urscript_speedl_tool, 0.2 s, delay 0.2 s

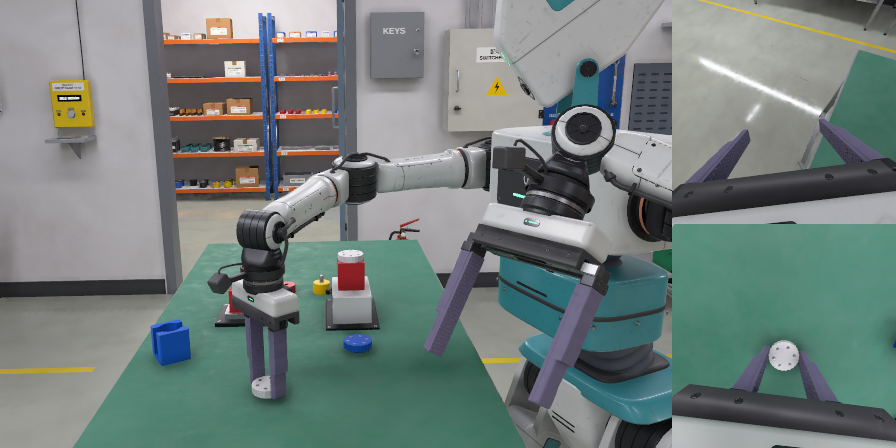R -120 501 945, 0 100 0, -62 0 78, 53. L 147 298 589, -44 84 -32, -59 0 81, 128. Base. Camera 521, 0 24 97, 100 2 0

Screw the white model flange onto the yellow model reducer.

speedl(in_tool([-0.001, 0.009, -0.100, 0.00, 0.00, -0.05]), a=5) # right
rq_move(174) # right
speedl(in_tool([0.000, 0.000, 0.000, 0.00, 0.00, 0.00]), a=5) # left
rq_move(0) # left
set_base([0.000, 0.000, 0.00])
